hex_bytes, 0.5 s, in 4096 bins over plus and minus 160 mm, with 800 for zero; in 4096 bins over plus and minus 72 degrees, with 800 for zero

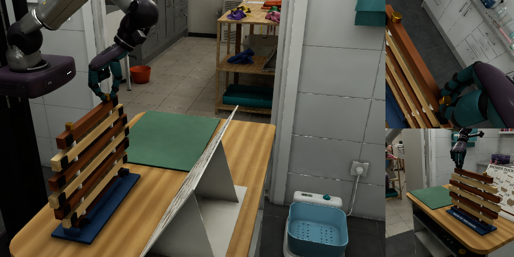R -233 391 1017, 0 100 0, -97 0 -25, 9, tips 16 34 124, 24 59 126, 6 57 125, -10 43 56, -22 42 51. Base. Camera 689, 0 44 90, 100 0 0

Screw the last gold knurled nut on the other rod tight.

8008008008037FD800D7A7E276881D8138A082A800860814800800800800800800800800800
